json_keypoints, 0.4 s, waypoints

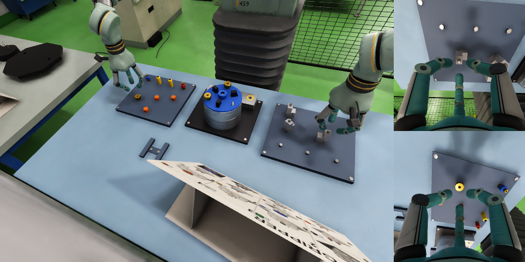R 483 -368 82, 0 0 -100, -96 28 0, 32, tips 0 -24 146, 21 12 146, -21 13 146. L 451 333 84, 0 0 -100, 54 -84 0, 31, tips 0 24 146, 21 -12 146, -20 -12 146. Base. Camera 937 171 590, -52 -32 -79, -41 91 -10
{"right": {"points": [482.1, -367.5, 202.0, 507.7, -375.3, 82.1, 457.3, -360.6, 81.9], "thumb": [0.0, -24.3, 146.0], "index": [21.1, 11.8, 146.5], "middle": [-20.7, 12.6, 146.4]}, "left": {"points": [451.2, 333.0, 203.7, 465.3, 311.0, 83.8, 437.4, 354.3, 83.6], "thumb": [0.0, 23.8, 146.2], "index": [20.7, -11.9, 146.1], "middle": [-20.3, -11.9, 146.2]}, "base": [0.0, 0.0, 0.000]}

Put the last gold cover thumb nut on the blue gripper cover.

{"right": {"points": [482.2, -366.6, 142.1, 507.5, -377.2, 22.2, 457.4, -357.1, 22.0], "thumb": [0.0, -25.3, 146.1], "index": [22.1, 12.8, 146.5], "middle": [-21.7, 12.6, 146.4]}, "left": {"points": [451.2, 333.2, 203.6, 465.2, 311.0, 83.8, 437.3, 354.4, 83.5], "thumb": [0.0, 23.9, 146.1], "index": [20.0, -11.5, 146.1], "middle": [-20.3, -12.0, 146.1]}}
